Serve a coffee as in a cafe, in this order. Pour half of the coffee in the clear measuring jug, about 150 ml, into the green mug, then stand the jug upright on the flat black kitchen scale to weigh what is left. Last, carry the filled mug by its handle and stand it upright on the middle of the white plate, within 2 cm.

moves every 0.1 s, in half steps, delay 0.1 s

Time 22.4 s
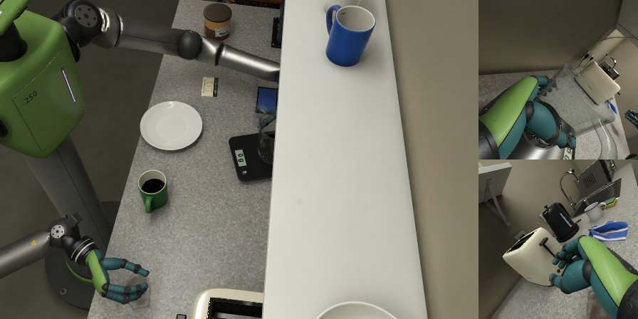C556 R458749330597523500503491400017t514531624i521563625m504563625r488564622l473565609e334757323 L543754441440523423421499561096t514511623i521389621m504390624r488393622l472396603e472741519

L498516500
L500508500
L500504500
hold
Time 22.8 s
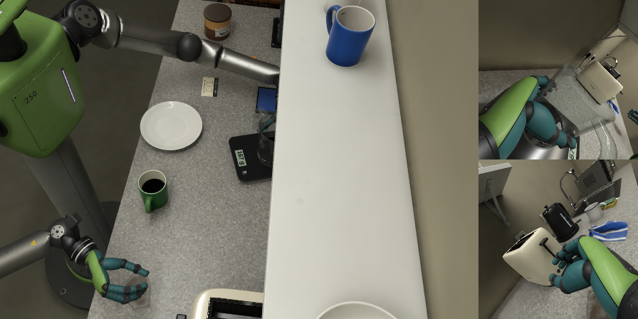C556 R458749330597523500503491400017t514531624i521563625m504563625r488564622l473565609e334757323 L543757442441522423421499561096t514511623i521389621m504390624r488393622l472396603e472742518

hold
hold
hold
hold
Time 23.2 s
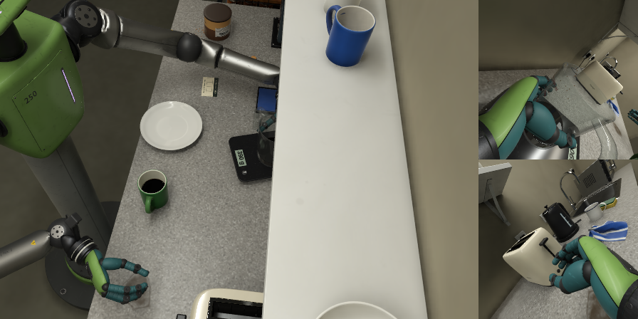C556 R458749330597523500503491400017t514531624i521563625m504563625r488564622l473565609e334757323 L543757442441522423421499561096t515511623i522389621m505390624r488393622l472396603e472742518

L500502500
hold
hold
hold
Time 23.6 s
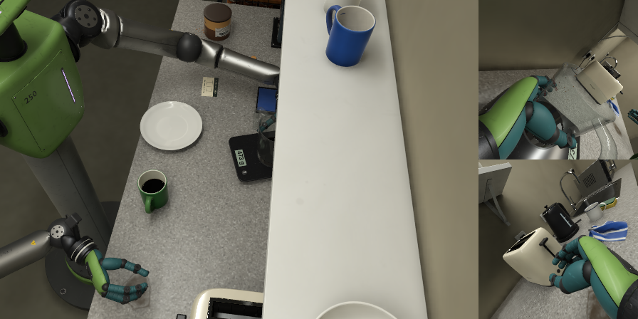C556 R458749330597523500503491400017t514531624i521563625m504563625r488564622l473565609e334757323 L542757442441522423421500561096t515511623i522389621m505390624r488393622l472396603e472742518

hold
hold
hold
L500500500500500500500
